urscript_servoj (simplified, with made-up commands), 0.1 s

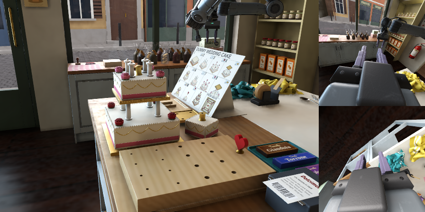R joints -30 6 -1 127 35 -99 54, 249 -297 1033, -1 1 -100, -100 -9 0, 40. L joints 14 60 -65 111 -7 39 30, 309 74 1171, 12 -99 4, -99 -12 -2, 33. Torso joints 694. Base. Camera 135 1512 1182, 23 -92 -32, -97 -25 0
right: servoj([-0.5193, 0.1004, -0.0196, 2.2135, 0.6025, -1.7210, 0.9465])
right: rq_move(147)
left: servoj([0.2358, 1.0539, -1.1378, 1.9440, -0.1139, 0.6774, 0.5212])
left: rq_move(165)
set_torso([0.694])
set_base([0.000, 0.000, 0.0000])

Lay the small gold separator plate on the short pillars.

right: servoj([-0.5170, 0.1033, -0.0197, 2.2123, 0.6019, -1.7229, 0.9484])
left: servoj([0.2371, 1.0526, -1.1376, 1.9437, -0.1147, 0.6761, 0.5216])
set_base([-0.009, 0.018, -0.0437])
